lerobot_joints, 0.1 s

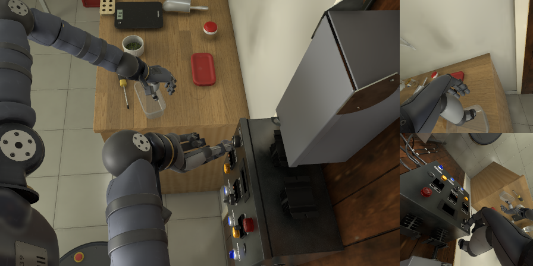R joints 125 -8 -93 94 -101 70 102, 482 201 1447, 95 26 -15, -20 18 -96, 13, tips 15 27 124, 15 66 125, 6 43 74, -10 40 66, -22 39 60. L joints 48 101 -90 100 47 -18 67, 373 603 1062, 3 -6 -100, -88 -47 0, 40, tips 15 -19 125, 21 -73 126, 4 -76 127, -14 -76 123, -27 -80 110. Torso joints 931. Camera 370 -60 2036, 11 45 -88, 99 -9 7
{"right_j1.pos": 125.3, "right_j2.pos": -7.5, "right_j3.pos": -93.3, "right_j4.pos": 93.5, "right_j5.pos": -101.1, "right_j6.pos": 69.9, "right_j7.pos": 101.5, "right_grip.pos": 13, "right_thumb_x.pos": 14.8, "right_thumb_y.pos": 27.0, "right_thumb_z.pos": 124.3, "right_index_x.pos": 15.1, "right_index_y.pos": 66.4, "right_index_z.pos": 125.1, "right_middle_x.pos": 6.1, "right_middle_y.pos": 43.5, "right_middle_z.pos": 74.3, "right_ring_x.pos": -10.1, "right_ring_y.pos": 40.2, "right_ring_z.pos": 65.9, "right_little_x.pos": -21.6, "right_little_y.pos": 39.1, "right_little_z.pos": 59.7, "left_j1.pos": 48.5, "left_j2.pos": 101.4, "left_j3.pos": -90.1, "left_j4.pos": 100.1, "left_j5.pos": 47.0, "left_j6.pos": -18.2, "left_j7.pos": 66.5, "left_grip.pos": 42, "left_thumb_x.pos": 15.3, "left_thumb_y.pos": -19.4, "left_thumb_z.pos": 124.9, "left_index_x.pos": 21.0, "left_index_y.pos": -72.9, "left_index_z.pos": 126.3, "left_middle_x.pos": 4.1, "left_middle_y.pos": -75.5, "left_middle_z.pos": 126.6, "left_ring_x.pos": -13.9, "left_ring_y.pos": -76.4, "left_ring_z.pos": 123.1, "left_little_x.pos": -27.5, "left_little_y.pos": -79.7, "left_little_z.pos": 110.0, "t1.pos": 930.9}

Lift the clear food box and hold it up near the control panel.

{"right_j1.pos": 125.3, "right_j2.pos": -7.4, "right_j3.pos": -93.3, "right_j4.pos": 93.6, "right_j5.pos": -101.1, "right_j6.pos": 69.9, "right_j7.pos": 101.5, "right_grip.pos": 13, "right_thumb_x.pos": 14.7, "right_thumb_y.pos": 27.1, "right_thumb_z.pos": 124.3, "right_index_x.pos": 14.8, "right_index_y.pos": 65.9, "right_index_z.pos": 125.2, "right_middle_x.pos": 6.0, "right_middle_y.pos": 43.3, "right_middle_z.pos": 73.9, "right_ring_x.pos": -10.2, "right_ring_y.pos": 40.5, "right_ring_z.pos": 65.7, "right_little_x.pos": -21.4, "right_little_y.pos": 39.2, "right_little_z.pos": 59.7, "left_j1.pos": 43.3, "left_j2.pos": 101.2, "left_j3.pos": -89.3, "left_j4.pos": 95.4, "left_j5.pos": 53.2, "left_j6.pos": -10.7, "left_j7.pos": 58.8, "left_grip.pos": 89, "left_thumb_x.pos": 15.3, "left_thumb_y.pos": 7.6, "left_thumb_z.pos": 123.3, "left_index_x.pos": 21.0, "left_index_y.pos": -100.4, "left_index_z.pos": 125.2, "left_middle_x.pos": 4.1, "left_middle_y.pos": -99.0, "left_middle_z.pos": 125.9, "left_ring_x.pos": -12.3, "left_ring_y.pos": -102.0, "left_ring_z.pos": 122.1, "left_little_x.pos": -27.0, "left_little_y.pos": -97.3, "left_little_z.pos": 106.1, "t1.pos": 930.9}
